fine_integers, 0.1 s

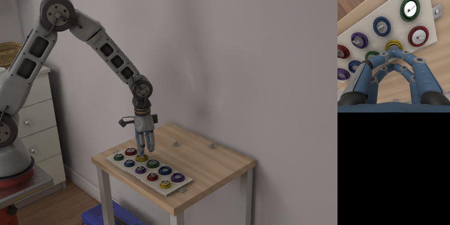R 738 -220 848, 1 0 -100, 43 90 0, 0, tips 18 -6 146, 18 7 146, -18 5 145, -18 -5 145. Base. Camera -123 -1353 1634, 60 69 -41, 74 -67 -5
73807,-21954,84831,6976,30572,-29,0,1803,-613,14582,1842,695,14645,-1842,459,14489,-1842,-465,14485,0,0,0

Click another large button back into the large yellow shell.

73809,-21950,83848,6982,30572,-32,0,1815,2063,12862,1842,-3157,11806,-1842,-2978,11914,-1842,2971,11911,-14,-1,0
